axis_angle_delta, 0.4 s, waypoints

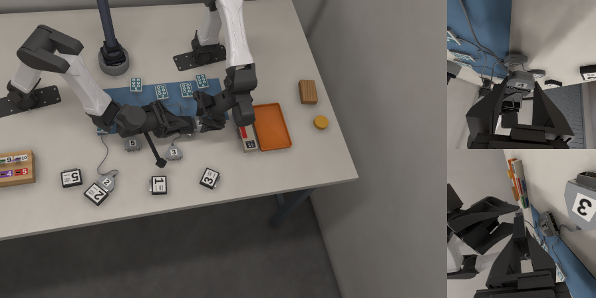R 342 123 875, -7 97 -22, -7 -22 -97, 16. L 345 177 871, -12 -68 -73, 99 -14 -4, 52. Camera 887 -165 1984, -35 30 -89, 39 91 15

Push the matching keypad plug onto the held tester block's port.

right position: -0.4 -0.1 -0.1; rotation: 0.01 0.43 0.90 1.9; gripper: 0.6
left position: -0.4 -0.4 -0.1; rotation: -0.07 -0.36 -0.93 3.8; gripper: 4.2
